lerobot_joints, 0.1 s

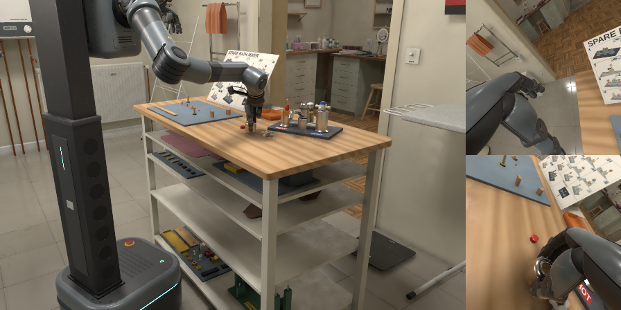R joints -27 51 8 112 73 -54 -39, 389 -430 882, -2 0 -100, 82 57 -2, 37, tips 16 16 123, 26 71 125, 6 69 125, -14 43 56. L joints 44 48 -19 105 39 -98 45, 643 268 1217, 0 0 -100, -98 -19 0, 96, tips 17 13 122, 29 -106 123, 6 -107 125, -18 -107 121. Torso joints 779. Base. Camera -808 -1313 1288, 73 60 -34, 63 -78 -1
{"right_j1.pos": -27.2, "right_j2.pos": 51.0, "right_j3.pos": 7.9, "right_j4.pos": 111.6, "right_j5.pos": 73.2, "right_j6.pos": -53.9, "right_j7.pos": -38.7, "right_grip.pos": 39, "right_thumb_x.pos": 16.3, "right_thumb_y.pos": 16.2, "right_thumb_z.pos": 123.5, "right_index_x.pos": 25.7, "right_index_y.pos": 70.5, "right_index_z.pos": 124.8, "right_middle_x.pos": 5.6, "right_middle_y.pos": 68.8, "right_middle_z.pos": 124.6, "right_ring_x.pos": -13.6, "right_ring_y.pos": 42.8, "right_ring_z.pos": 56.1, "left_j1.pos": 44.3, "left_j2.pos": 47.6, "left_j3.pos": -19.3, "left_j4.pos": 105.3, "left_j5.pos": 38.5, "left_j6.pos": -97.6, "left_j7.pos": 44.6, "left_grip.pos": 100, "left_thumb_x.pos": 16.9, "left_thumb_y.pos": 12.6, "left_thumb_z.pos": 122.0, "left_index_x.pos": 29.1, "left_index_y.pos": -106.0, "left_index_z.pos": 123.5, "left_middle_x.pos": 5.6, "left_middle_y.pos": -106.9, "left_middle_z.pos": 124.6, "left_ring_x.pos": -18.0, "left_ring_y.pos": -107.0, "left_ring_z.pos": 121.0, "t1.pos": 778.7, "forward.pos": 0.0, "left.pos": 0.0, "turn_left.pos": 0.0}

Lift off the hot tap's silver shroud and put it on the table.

{"right_j1.pos": -27.0, "right_j2.pos": 50.7, "right_j3.pos": 7.2, "right_j4.pos": 110.8, "right_j5.pos": 72.9, "right_j6.pos": -53.3, "right_j7.pos": -39.3, "right_grip.pos": 22, "right_thumb_x.pos": 17.0, "right_thumb_y.pos": 24.4, "right_thumb_z.pos": 122.7, "right_index_x.pos": 25.6, "right_index_y.pos": 66.2, "right_index_z.pos": 123.6, "right_middle_x.pos": 5.6, "right_middle_y.pos": 64.5, "right_middle_z.pos": 123.4, "right_ring_x.pos": -13.4, "right_ring_y.pos": 42.4, "right_ring_z.pos": 56.3, "left_j1.pos": 44.1, "left_j2.pos": 47.7, "left_j3.pos": -19.1, "left_j4.pos": 105.5, "left_j5.pos": 38.5, "left_j6.pos": -97.7, "left_j7.pos": 44.7, "left_grip.pos": 100, "left_thumb_x.pos": 16.8, "left_thumb_y.pos": 12.6, "left_thumb_z.pos": 122.0, "left_index_x.pos": 29.1, "left_index_y.pos": -106.0, "left_index_z.pos": 123.5, "left_middle_x.pos": 5.6, "left_middle_y.pos": -106.9, "left_middle_z.pos": 124.6, "left_ring_x.pos": -18.0, "left_ring_y.pos": -107.0, "left_ring_z.pos": 121.0, "t1.pos": 778.8, "forward.pos": 0.0, "left.pos": 0.0, "turn_left.pos": 0.0}
